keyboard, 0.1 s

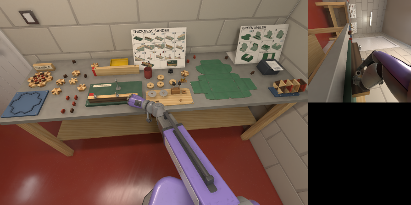R -152 738 577, -36 58 74, -89 -44 -9, 3, tips 17 31 122, 16 64 123, 7 33 77, -8 30 69, -18 30 62. Base. Camera 781, 0 80 60, 100 0 0

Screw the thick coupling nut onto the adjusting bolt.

> a1 s1 i1 l8 z8 middle 0 1 3 ring 0 0 2 little 0 0 2
